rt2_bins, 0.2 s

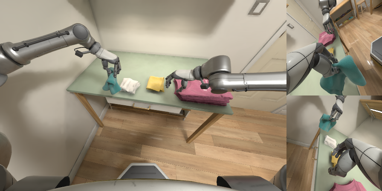R 547 -174 918, 10 14 -98, 56 81 17, 45, tips 14 20 134, 24 82 135, 6 82 135, -11 83 132. L 617 172 963, 0 0 -100, -2 100 0, 7, tips 16 -33 135, 26 -55 136, 1 -56 137, -12 -52 132. Base. Head 0 49. Camera 133 0 1329, 66 0 -75, 0 -100 0

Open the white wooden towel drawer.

0 128 128 128 128 128 128 144 128 128 128 128 128 128 128 128 128 128 128 128 128 128 128 128 128 128 255 128 128 128 128 128 128 128 128 128 128 128 128 128 128 128 128 128
